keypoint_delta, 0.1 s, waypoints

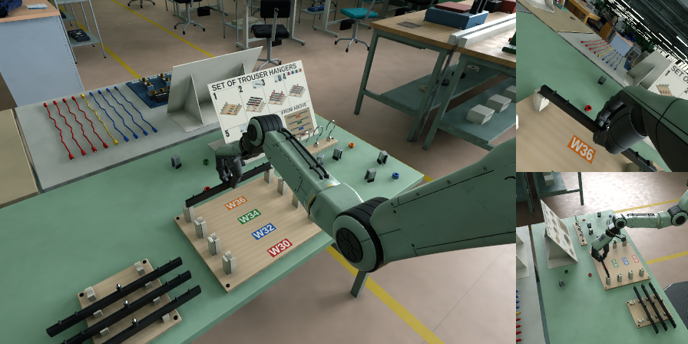R -68 621 714, -1 100 0, -63 0 77, 4, tips 20 43 148, 30 67 150, 8 66 149, -14 52 67. Base. Camera 709, 1 63 77, 100 -2 0

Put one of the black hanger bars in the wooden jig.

R499505500499501503505501497t502522492i498490496m499487493r500500500 B500500501
